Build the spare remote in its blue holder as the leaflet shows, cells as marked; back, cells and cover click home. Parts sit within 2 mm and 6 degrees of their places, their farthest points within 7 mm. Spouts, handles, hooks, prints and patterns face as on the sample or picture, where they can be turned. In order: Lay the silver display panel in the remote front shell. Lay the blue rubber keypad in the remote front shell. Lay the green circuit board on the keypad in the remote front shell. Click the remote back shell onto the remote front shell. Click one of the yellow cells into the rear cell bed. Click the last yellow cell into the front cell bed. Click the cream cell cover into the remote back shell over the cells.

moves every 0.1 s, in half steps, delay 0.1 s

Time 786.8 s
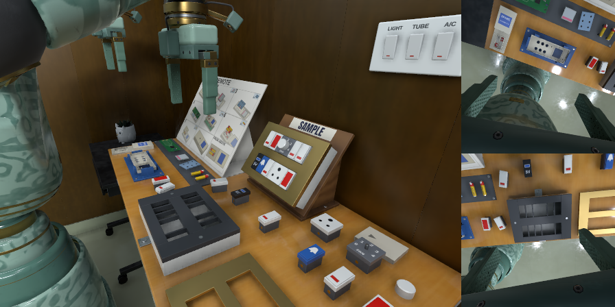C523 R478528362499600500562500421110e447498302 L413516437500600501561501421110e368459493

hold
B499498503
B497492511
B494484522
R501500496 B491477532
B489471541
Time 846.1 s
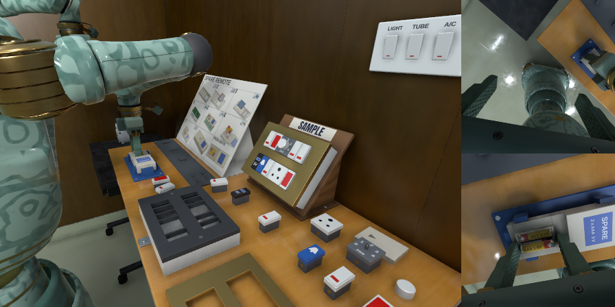C523 R417583441500600499550499414054e474505404 L374525460499600500587501450110e302471469

hold
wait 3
R500498497
R498490499
R500482500
hold
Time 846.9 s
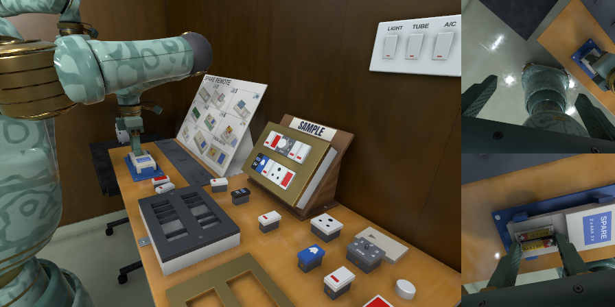C523 R417583441500600499550499414050e474504403 L374525460499600500587501450110e302471469

hold
hold
R498498499501500498460
R498498499501500498460
R500498500500500500460
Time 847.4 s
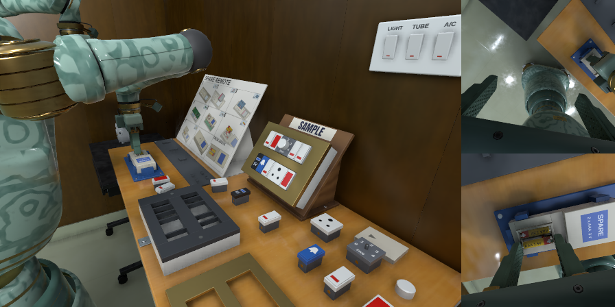C523 R417581441500600499550499414045e474503403 L374525460499600500587501450110e302471469

R500500500500500500486
hold
hold
R500500497
R501504498
R500510500
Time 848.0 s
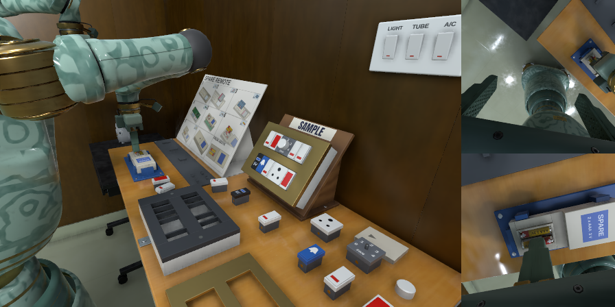C523 R417581441501600499551499414000e474503403 L373525460500600500587501450110e302471469

R500512500
R498516499
R500518500
R500516500
hold
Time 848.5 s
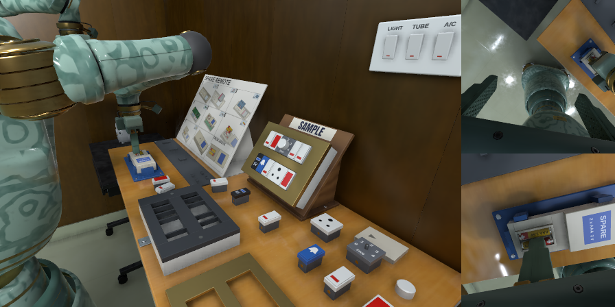C523 R417583441501600499550499414000e473504404 L373525460500600500587501450110e302471469

hold
R500506500
R501496498
R504476498
R508456493e511478486
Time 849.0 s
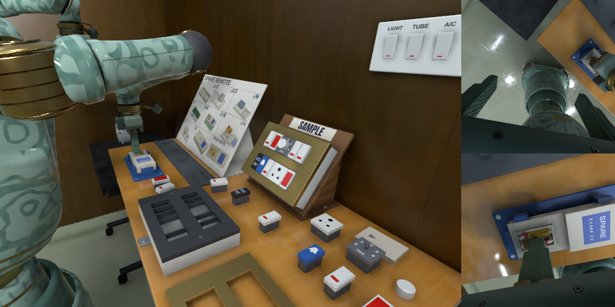C523 R417582441501600499551499414000e474504404 L373525460499600500587501450110e302471469

R523452479
R541462465500500500540
R562474454500500500540
R575482443500500500540
R582488436500500500540
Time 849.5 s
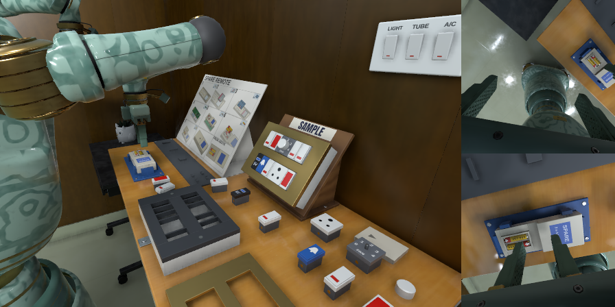C523 R428572433500600500550500414046e482498394 L373525460500600500587500450110e302471469

R585492436498500499540
R585494436498498499500
R586494434
R586494434
R586494434
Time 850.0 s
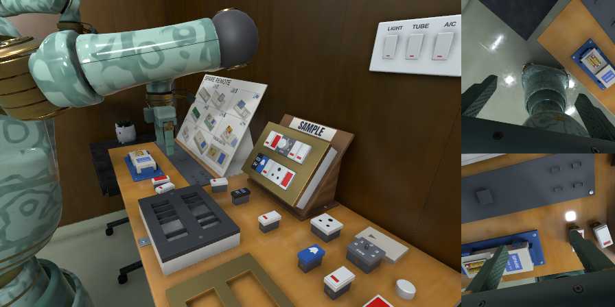C523 R450570416500600500551500414086e496499366 L373525460500600500587500450110e302471469

R585494436
R586496434
R588496436
R588496436
R586496437498498499500
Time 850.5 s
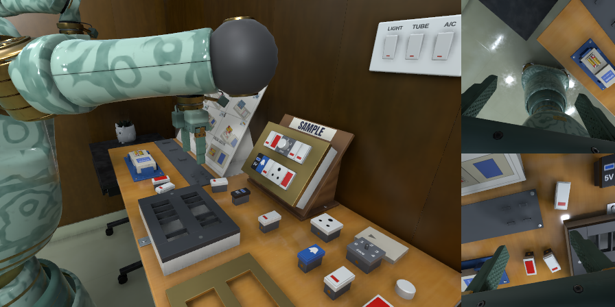C523 R473569399499600500551501414086e499506334 L374525460500600500587500450110e302471469

R586496437
R589496437
R589498437
R589498437
R588498438
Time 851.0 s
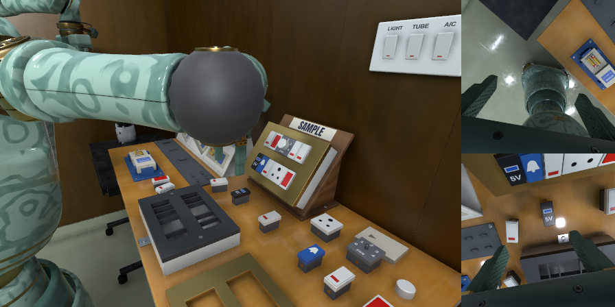C523 R496568382499600501552501415086e492514311 L374525460500600500587500450110e302471469

R588498438
R589498437498498499500e481518476
R590500440
R590500442
R591502441
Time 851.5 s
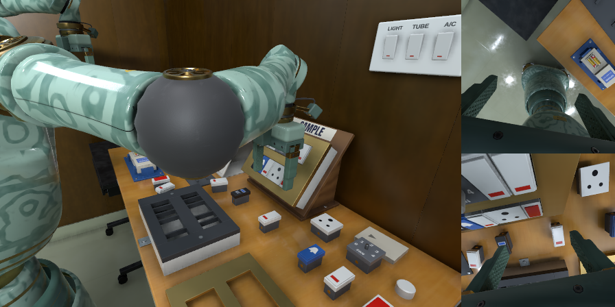C523 R520568366499600501553501415086e487518302 L374525460500600500587500450110e302471469

R591502441
R592504444
R593504445
R594506448500498497500
R499502502500500500500
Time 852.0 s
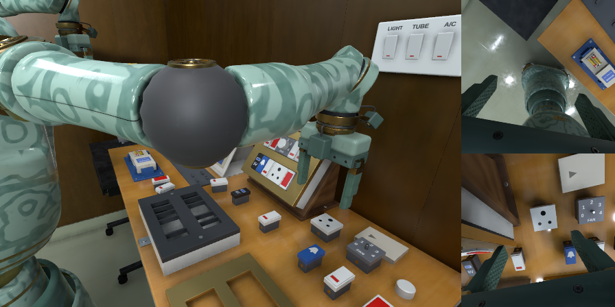C523 R542568352497600501555502417088e488517304 L372525460500600500587500450110e302471469

R459506529500502503504
hold
hold
hold
R486496502500494500500
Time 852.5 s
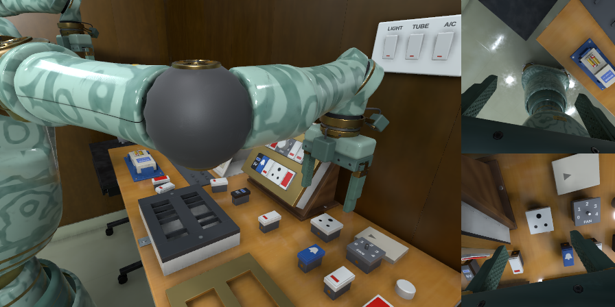C523 R541569352498600501552502415087e488517304 L374525460499600500587501450110e302471469

R488496493
R495500476500492500497
R511502461498492499497
R537510453
R557518457500498500500
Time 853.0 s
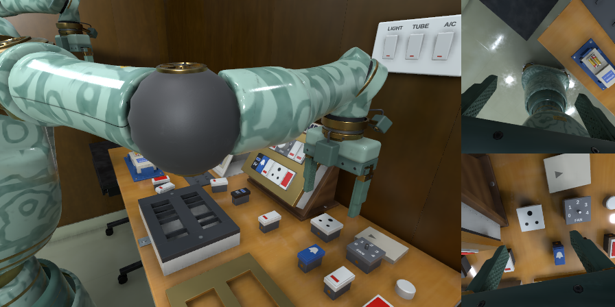C523 R543569347499600500555500417086e487517302 L373525460500600500587500450110e302471469

R568520476
R570520493
R570522502
R565524506
R544520505
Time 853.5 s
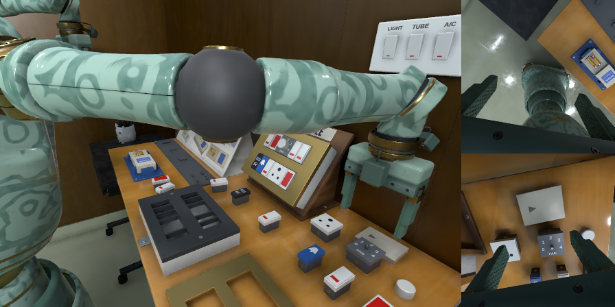C523 R561575342498600500556501417086e493514314 L374525460500600500587501450110e302471469

R522514504
R509506502500500497500
hold
hold
hold
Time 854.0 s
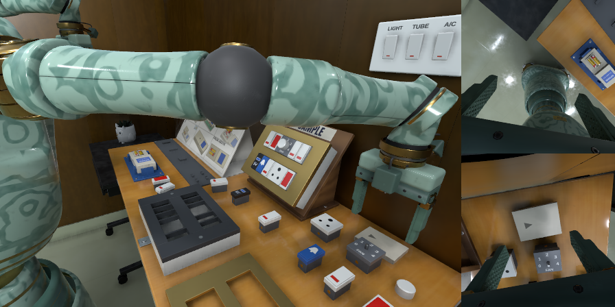C523 R565578343499600500556500417086e497513322 L374525460499600500587501450110e302471469

hold
hold
R497500500
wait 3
R500506507
R500514513500498500500
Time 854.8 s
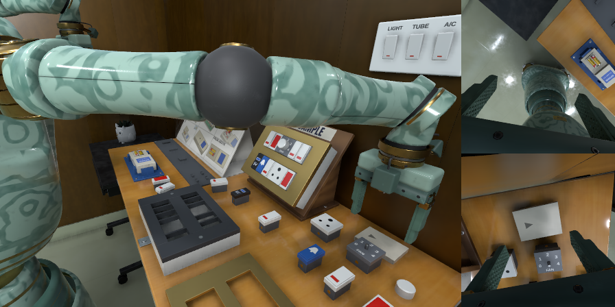C523 R565578343500600500556500417086e497513322 L374525460499600500587501450110e302471469

R499526512
R500536507
R500542503
R499540502
R498528499
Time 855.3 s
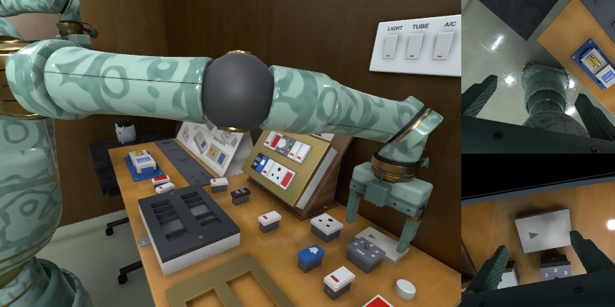C523 R565586345499600500556500417086e498515326 L374525460499600500587501450110e302471469

R498514499
R500508500500500500482
hold
hold
hold
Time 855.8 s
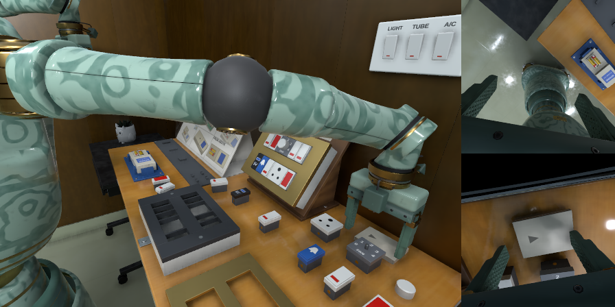C523 R565589345500600499556499417086e498516327 L373525460500600500587500450110e302471469

hold
hold
hold
hold
hold
hold
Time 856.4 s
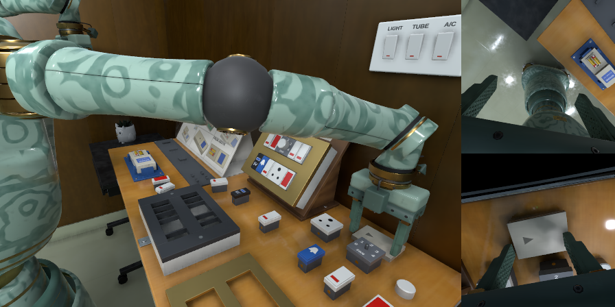C523 R565589345500600498556499417068e498516327 L373525460500600500587500450110e302471469

R499494502
R499486502503500502518
R500484497
R501488496503502500500
R504494495501504498500
R505498494500504500500
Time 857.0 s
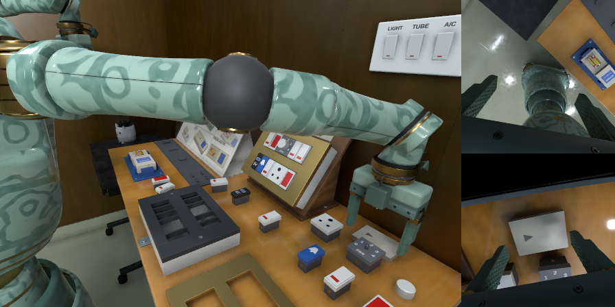C523 R565587345500600500556500417086e498516326 L373525460500600500587501450110e302471469

hold
hold
hold
R498506499
R498514499501500498500
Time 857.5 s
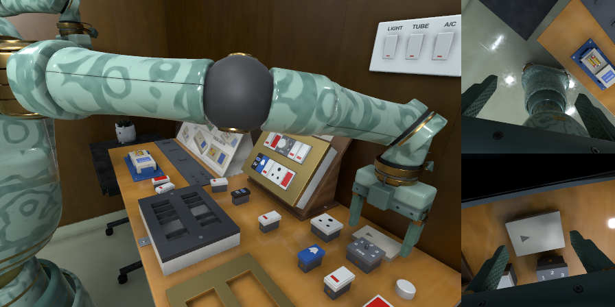C523 R566587344500600500554500416086e498516327 L373525460499600500587501450110e302471469

R500518500
R498514499
hold
hold
R500500500
R500500500500500500482
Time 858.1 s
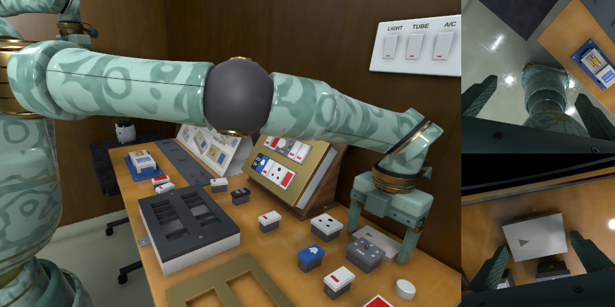C523 R566590344500600500554500416086e498517327 L374525460499600500587501450110e302471469

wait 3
R500498500500500500492
hold
hold
R498500499
hold
R498494499
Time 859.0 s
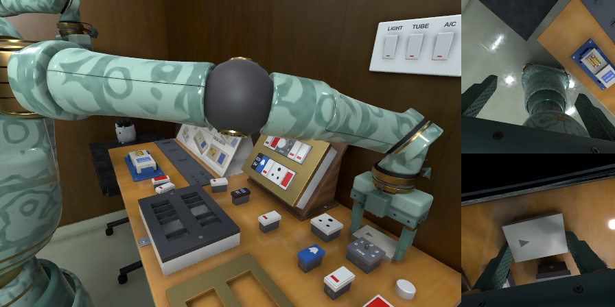C523 R566591344500600500554500416075e498517327 L374525460499600500587501450110e302471469

R498486499
R500470500
R500452500
R495442496
R488440493500496500500
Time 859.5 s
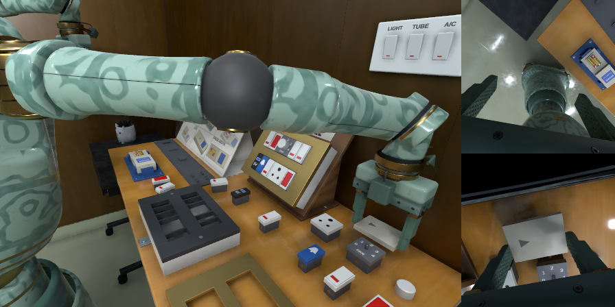C523 R566583344500600500554500416075e497515325 L374525460499600500587501450110e302471469

R476446489500488500500
R459456485500478500500
R443468480499470502500
R430480480499464502500
R424488488500462503500e457524433
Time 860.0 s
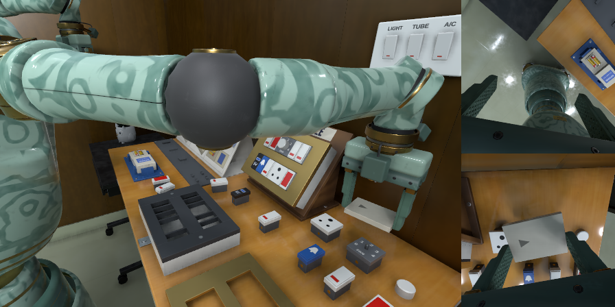C523 R556571340501600500569499427075e492514310 L374525460499600500587501450110e302471469

R420492498500462503500e459526445
R420494508500462503500e463524453
R421496516500460503500
R425498524500460503500
R429498535499462502500
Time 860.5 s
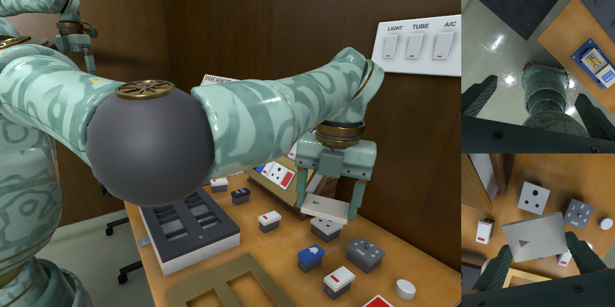C523 R537569341501600501588499453075e481520295 L373525460499600500587501450110e302470469

R432500544500462503500
R436500550500460503500e497504500
R438500553500460503500e507504508
R440500557500460503500e512498514
R441502559500462503500e515494516
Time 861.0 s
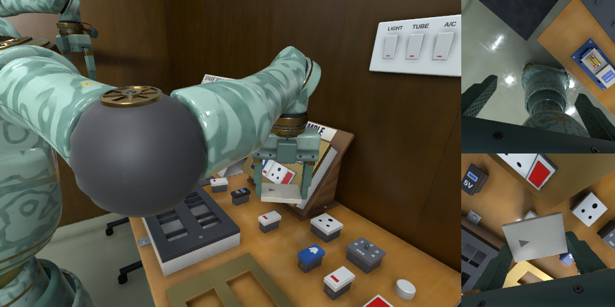C523 R520568353501600500599499487075e479521293 L373525460499600500587501450110e302471469

R443500560500462500500e519492522
R446500559500462500500e523490527
R446500559502462501500e525488531
R446500559502462501500e527486535
R446500559502462501500e526486542
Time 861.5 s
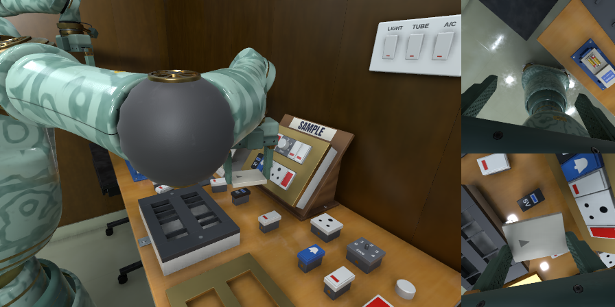C523 R505569369500600500597500523075e485519299 L374525460499600500587501450110e302470469

R446500559500462500500
R444500558500462500500
R443502557502462501500
R443500557502462501500
R442500554500462500500
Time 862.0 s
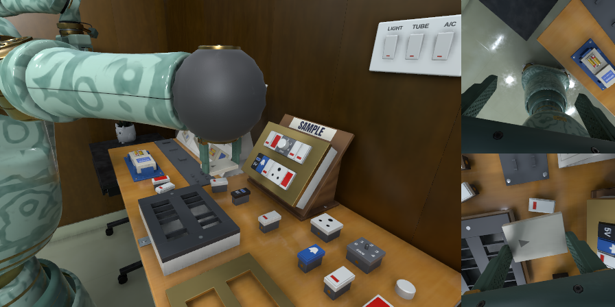C523 R488569386500600500581500559075e493514312 L374525460499600500587501450110e302470469

R441500556500462500500
R439502555502462501500
R439502552502462501500e514478578
R441500553502462501500
R441500553502462501500
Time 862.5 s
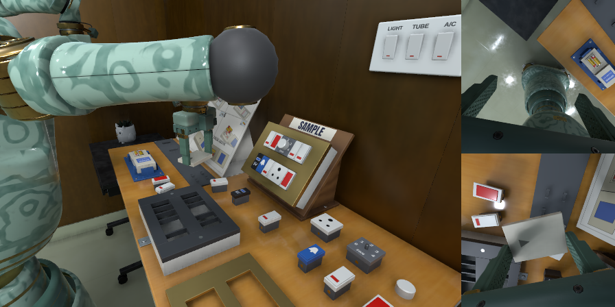C523 R472570401500600500555500584075e499508332 L374525460499600500587501450110e302470469

R439502552502462501500
R439502552500462500500
R439504552500462500500
R437504551502462501500
R437506548502464501500
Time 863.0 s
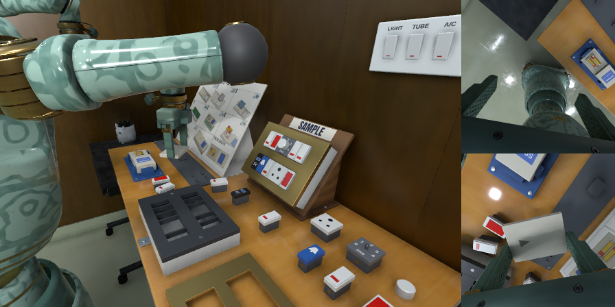C523 R456571415500600500521500598075e499505356 L373525460499600500587501450110e302470469

R437504548502464501500
R437506548500462500500
R437506548500462500500
R435506547502462501500
R437504548502462501500
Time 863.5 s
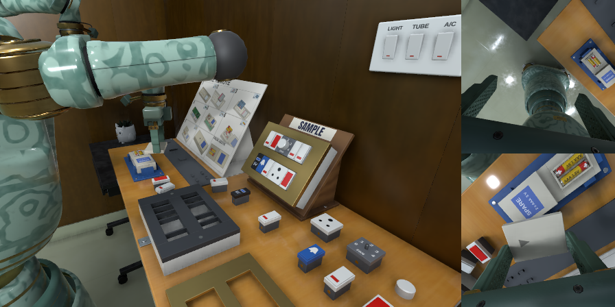C523 R439573429500600499486501599075e492506379 L373525460499600500587501450110e302470469

R437506548503462500500
R439508545503464500500
R447510541502470501500
R460516530502476501500
R474518518500484500500
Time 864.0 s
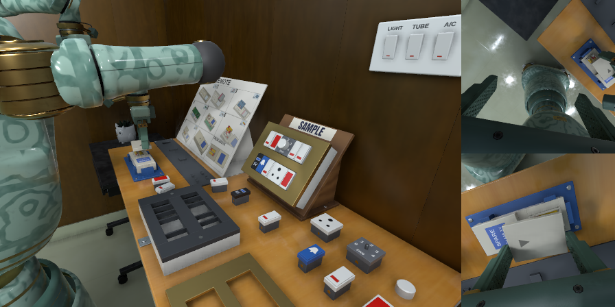C523 R423575441499600500455500589075e481509396 L373525460499600500587501450110e302470469

R490516507
R499510502502498501500
hold
R498500499
hold
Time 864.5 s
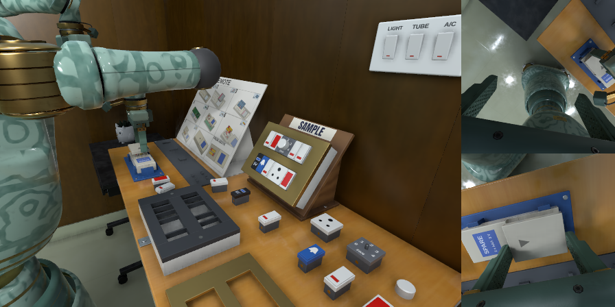C523 R421578442499600500450499587075e479513399 L374525460499600500587501450110e302471469

R500500500
hold
R498502499500500497500
R498506499498500496500
R498508499497500498500
